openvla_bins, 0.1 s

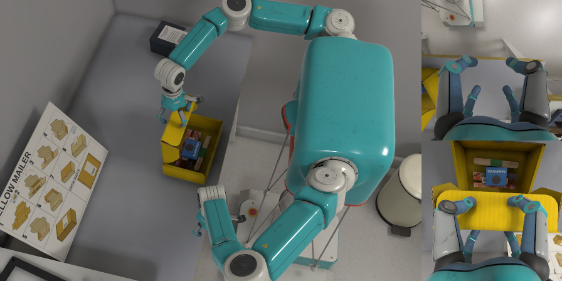R -115 -84 1542, 2 52 85, -85 46 -26, 72, tips 0 -43 123, 43 0 123, 0 43 123, -42 0 123. L -1 263 1423, -2 51 86, 57 72 -41, 67, tips 0 40 123, 40 0 123, 0 -40 123, -40 0 123. Base. Camera 2283, 2 -51 -86

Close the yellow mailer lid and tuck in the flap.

129 129 129 126 136 127 147 128 128 128 128 128 128 128 128 128 128 128 128 128 128 128 128 128 128 135 128 128 128 128 128 128 128 128 128 128 128 128 128 128 128
